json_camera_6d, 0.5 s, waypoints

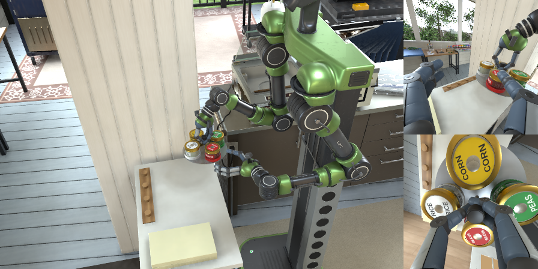R 5 31 1813, -6 82 57, 83 -27 48, 0, tips 0 -2 143, 12 5 144, -12 3 144. L 93 107 1615, -89 -25 38, 46 -58 67, 100, tips 0 59 145, 12 -57 147, -12 -58 147. Base. Camera 2336, -5 -77 -63
{"right": {"position": [0.005, 0.031, 1.813], "rotation": [-0.549, -0.503, 0.668, 0.833, -0.267, 0.484], "gripper": 0.000, "thumb": [0.000, -0.002, 0.143], "index": [0.012, 0.005, 0.144], "middle": [-0.012, 0.003, 0.144]}, "left": {"position": [0.093, 0.107, 1.615], "rotation": [-0.053, -0.774, -0.631, 0.457, -0.580, 0.674], "gripper": 0.100, "thumb": [0.000, 0.059, 0.145], "index": [0.012, -0.057, 0.147], "middle": [-0.012, -0.058, 0.147]}, "base": [0.000, 0.000, 0.000]}

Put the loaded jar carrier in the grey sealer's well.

{"right": {"position": [0.005, 0.027, 1.811], "rotation": [-0.549, -0.503, 0.668, 0.834, -0.269, 0.483], "gripper": 0.000, "thumb": [0.000, 0.020, 0.128], "index": [0.012, -0.009, 0.137], "middle": [-0.012, -0.014, 0.134]}, "left": {"position": [0.094, 0.107, 1.615], "rotation": [-0.052, -0.775, -0.630, 0.457, -0.580, 0.675], "gripper": 0.100, "thumb": [0.000, 0.060, 0.145], "index": [0.012, -0.058, 0.147], "middle": [-0.012, -0.058, 0.147]}, "base": [-0.013, -0.020, -0.265]}
